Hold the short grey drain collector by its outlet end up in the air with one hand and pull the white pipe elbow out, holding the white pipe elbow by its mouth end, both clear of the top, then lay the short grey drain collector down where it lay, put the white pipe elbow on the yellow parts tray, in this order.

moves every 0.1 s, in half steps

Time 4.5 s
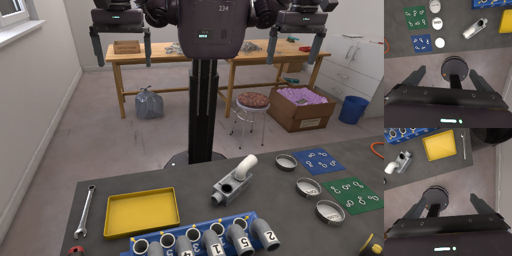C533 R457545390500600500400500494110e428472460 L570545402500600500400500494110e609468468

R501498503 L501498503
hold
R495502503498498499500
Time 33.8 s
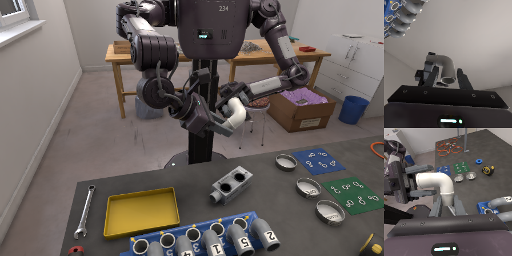C533 R525577365579557522520510403027e456523427 L530566373490478403572431508045e607577466

R499498504 L502500507
R498496499 L502502513
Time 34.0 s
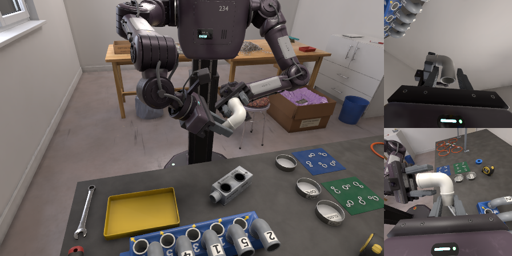C533 R525577365579557522520510403027e456523427 L530566373490478403572432508045e607578466

R497498495499502502500 L503504528
R492500491501504504500 L506508546e505522535
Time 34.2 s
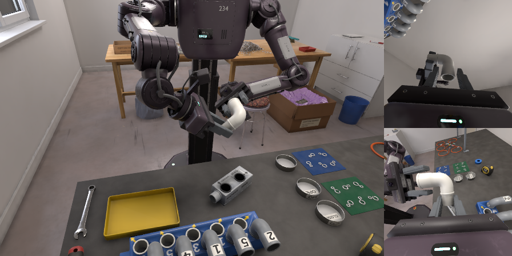C533 R524577364579557522519510402027e458522427 L530567376489478403572431508045e607578467

R476510488505510512500 L507512557e504534554
R456524486512520523500 L506512559e504528552
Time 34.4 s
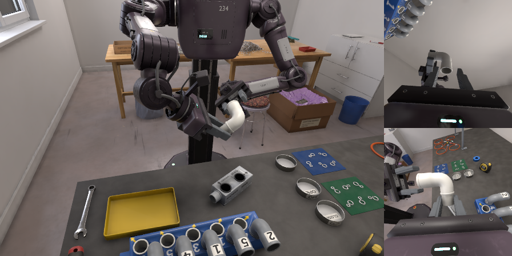C533 R522578362577560520515513402027e460521427 L531568382489478403572431508045e608582474

R439538487515528530500 L506508548e505520544
R428546487516534535500e472500503 L504506533e502516532
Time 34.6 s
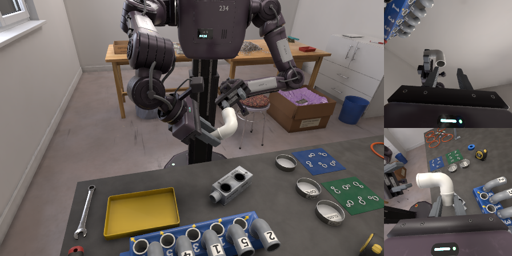C533 R517581360574565517507518402027e460521427 L531569387489478403572431508045e608584479

R424552488516540537500e455500504 L502504520e500510519
R420550489513542538500e463502505
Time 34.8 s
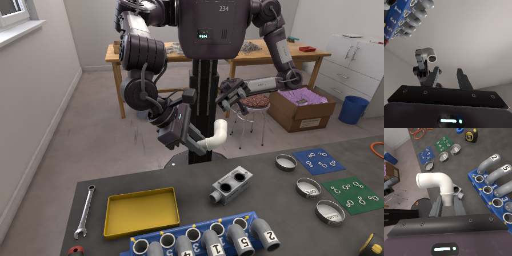C533 R507588357564576510485525404027e454521427 L532570390489478403572431508045e609586481

R421550489512544535500e469506505
R424548488510546535500e478510503
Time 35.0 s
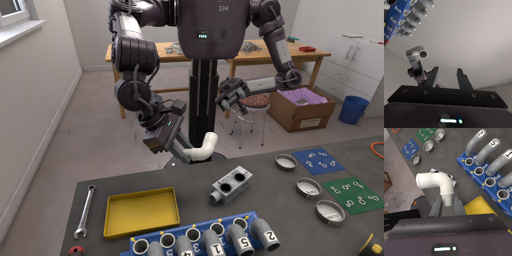C533 R498594356554584504465526410027e449521428 L532570390489478403572431508045e608586481

R424548488507546532500e480514504
R422552488505546531500e486516504
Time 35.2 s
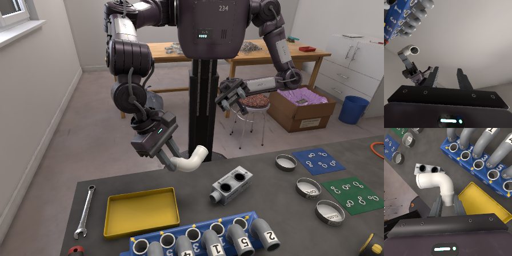C533 R489600354543590498447523419027e446523429 L532570390490478403572431508045e608585481

R421554485503548530500
R419556482499550529500
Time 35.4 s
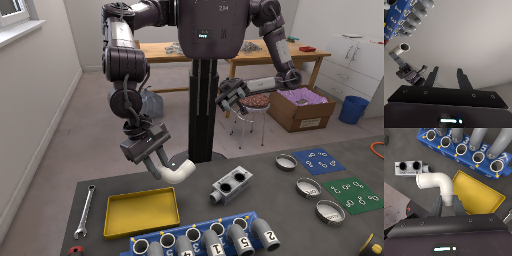C533 R480606351531595492430517430027e444525429 L532570390490478403572431508045e608586481

R426556482496548526500
R433560485495542522500
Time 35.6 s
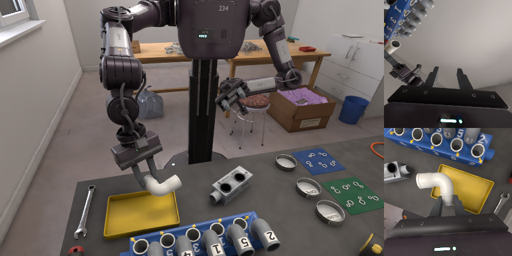C533 R473611349522597487420511441027e443528430 L532570390490478403572431508045e608586481

R449560488494532517500
R472560495497518510500
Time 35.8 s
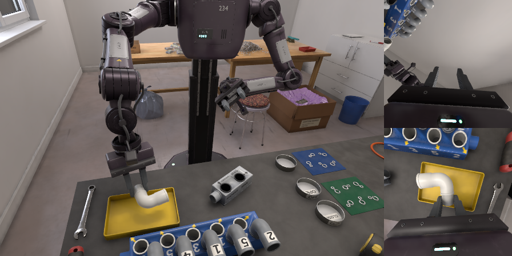C533 R465620347511598483410502456027e444531430 L532570390490478403572431508045e608586481

R491552501499508504500
R499540504499502502500
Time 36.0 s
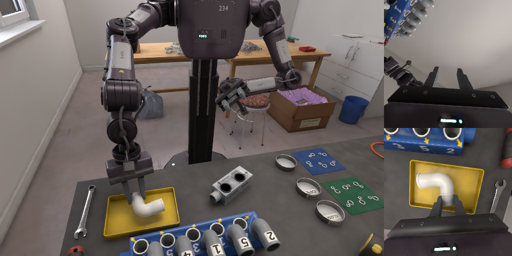C533 R464625347509598482409501459027e447535430 L532570390490478403572431508045e608586481

R501526504
R503514505
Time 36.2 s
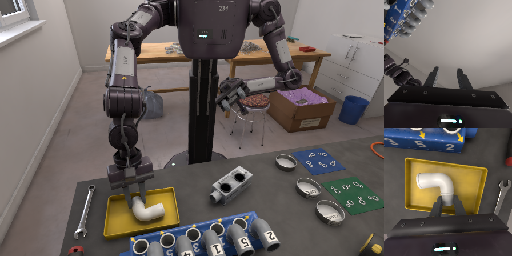C533 R464630346508598482409500459027e449537430 L532570390490478403572431508045e608586481

R503504505
hold
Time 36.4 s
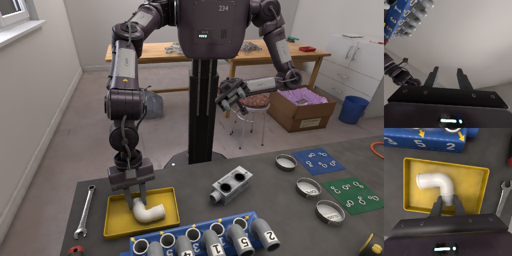C533 R464631346508598482409500459027e450537430 L532570390490478403572431508045e608586481

R500498506
hold
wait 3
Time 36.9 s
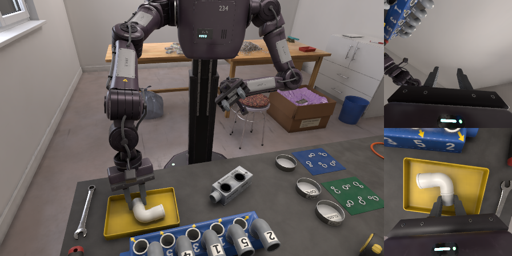C533 R464631346509598482409500459027e450538430 L532570390490478403572431508045e608586481

R503498509
hold
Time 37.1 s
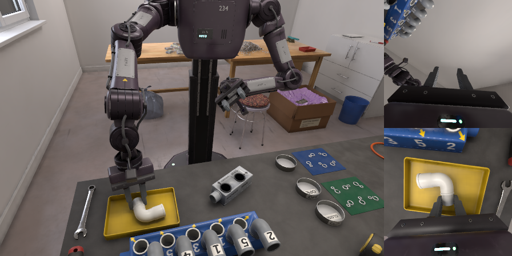C533 R464631347508598482409500459027e449537430 L532570390490478403572431508045e608586481

hold
hold
R502498507500500500515
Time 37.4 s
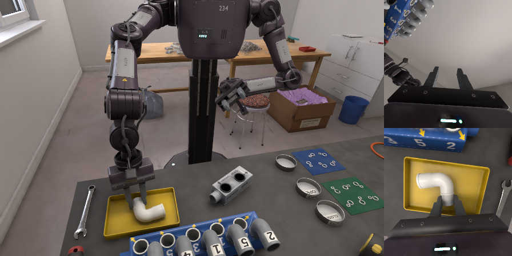C533 R464631347508598482409500459027e449537430 L532570390490478403572431508045e608586481

hold
hold
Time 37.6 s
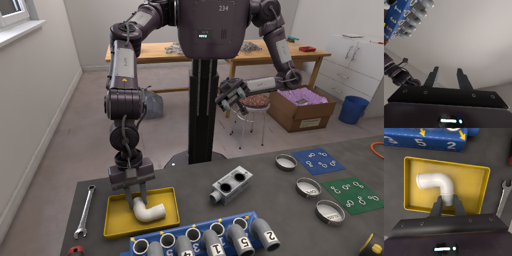C533 R464631347509598482409500459027e448537430 L532570390490478403572431508045e608586481

hold
hold
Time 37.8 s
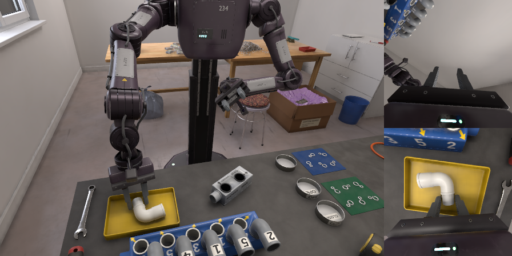C533 R464631347509598482409500459041e448537430 L532570390490478403572431508045e608586481

hold
R501496504
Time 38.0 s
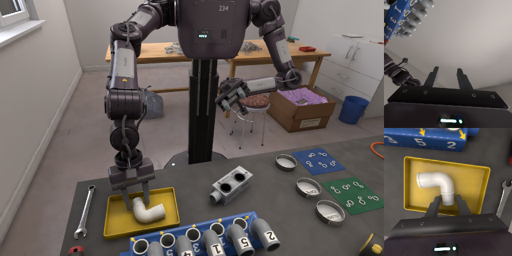C533 R464631347509598482409500459042e448537430 L532570390490478403572431508045e608586481

R500488506
R500480506
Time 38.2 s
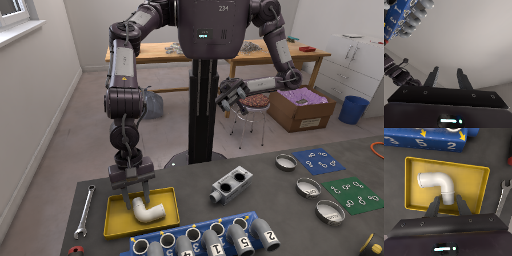C533 R464629347509598482409500459042e448537430 L532570390490478403572431508045e608586481

R498464508
R497450510
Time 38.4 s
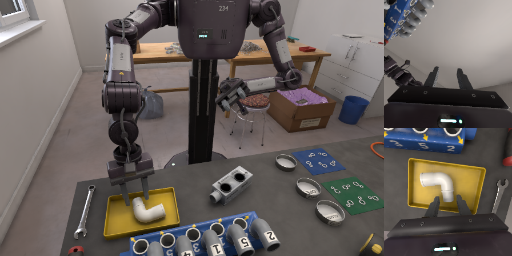C533 R464625347508598482409500459042e445535430 L532570390490478403572431508045e608586481

R499436510
R499428508
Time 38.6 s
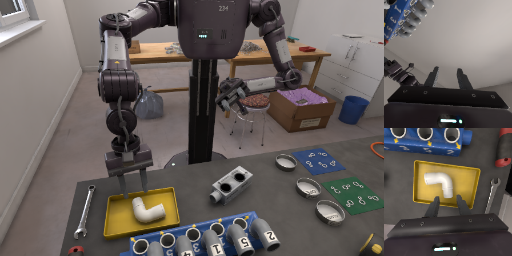C533 R463618348509598481409500459042e441531431 L532570390489478403572431508045e608586481

R499426508e488458498
R499430508
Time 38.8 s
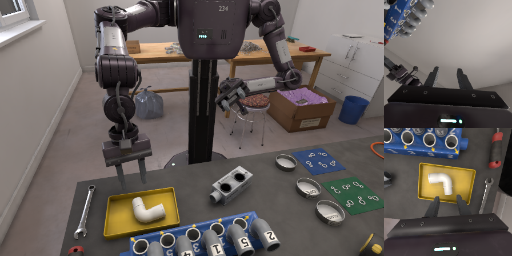C533 R463610348509598481409500459042e439527431 L532570390490478403572431508045e608586481

R499444508
R501464504
